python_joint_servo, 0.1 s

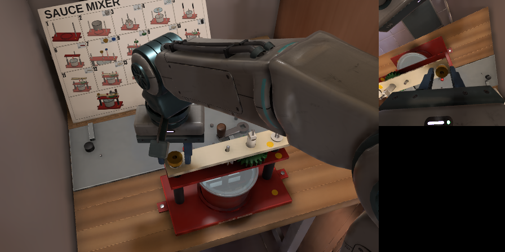R joints -14 -1 -1 118 0 62 -140, 412 85 1066, 0 0 -100, 44 90 0, 38. Torso joints 488. Camera 60 196 1599, 59 -24 -77, -42 -91 -4
arm.servo_j([-0.252, -0.011, -0.015, 2.065, -0.001, 1.087, -2.450])
arm.gripper.move(0.038)
torso.move(0.488)

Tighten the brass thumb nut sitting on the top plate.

arm.servo_j([-0.252, -0.011, -0.015, 2.065, -0.001, 1.087, -2.462])
